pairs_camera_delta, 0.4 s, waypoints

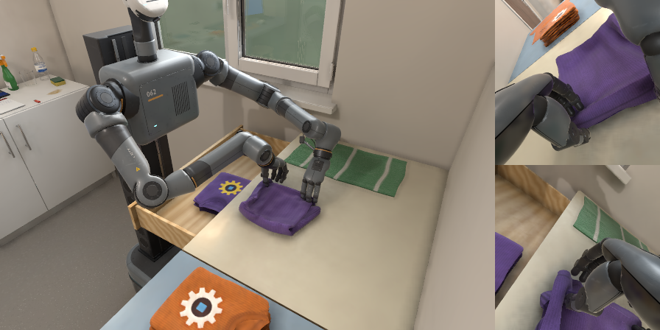R 89 57 1224, 1 82 58, 64 -45 62, 30, tips 17 23 124, 26 71 125, 6 70 125, -15 70 121. L 219 102 1158, 1 82 57, 43 -52 74, 30, tips 17 -24 124, 26 -70 125, 6 -71 124, -15 -71 121. Base. Camera 911, -2 -82 -57

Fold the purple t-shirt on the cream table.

R: position x=-1 y=+1 z=-2 grip=-15 thumb thumb_x=+0 thumb_y=+6 thumb_z=+0 index index_x=-1 index_y=-11 index_z=+0 middle middle_x=+0 middle_y=-10 middle_z=+0 ring ring_x=+1 ring_y=-10 ring_z=+0 | L: position x=-1 y=+1 z=-2 grip=-12 thumb thumb_x=+0 thumb_y=-6 thumb_z=+0 index index_x=+0 index_y=+8 index_z=+0 middle middle_x=+0 middle_y=+6 middle_z=+0 ring ring_x=+0 ring_y=+8 ring_z=+0 | base forward=+0 left=+0 turn_left=+0.0
